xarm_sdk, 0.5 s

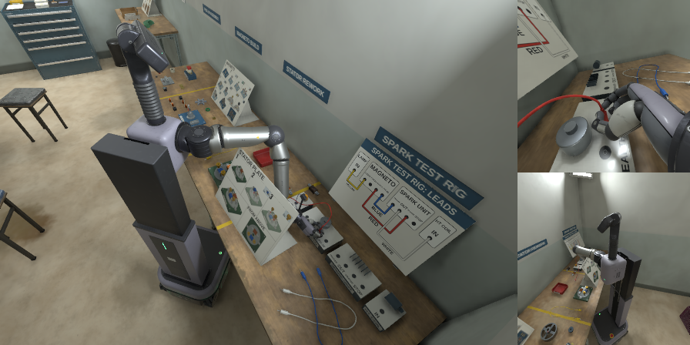R 36 -690 70, 38 -80 -47, -90 -44 1, 0, tips 15 31 92, 15 48 91, 5 36 62, -8 34 55. Base. Camera -560 -561 986, 66 18 -73, 29 -96 3
arm.set_servo_cartesian([36.4, -689.9, 70.0, 178.4, -62.1, -62.7])
arm.set_gripper_position(0)
arm.move_thumb(14.8, 30.5, 91.5)
arm.move_index(15.5, 48.3, 90.8)
arm.move_middle(5.3, 36.3, 62.4)
arm.move_ring(-8.3, 33.9, 55.5)
base.move(0.0, 0.0, 0.0)

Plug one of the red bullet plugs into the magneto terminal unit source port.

arm.set_servo_cartesian([36.5, -690.4, 63.1, 179.0, -61.8, -63.3])
arm.set_gripper_position(101)
arm.move_thumb(12.9, 21.5, 90.1)
arm.move_index(12.8, 61.3, 93.4)
arm.move_middle(5.2, 36.3, 62.5)
arm.move_ring(-8.3, 33.9, 55.6)
base.move(-0.1, 0.0, 0.0)
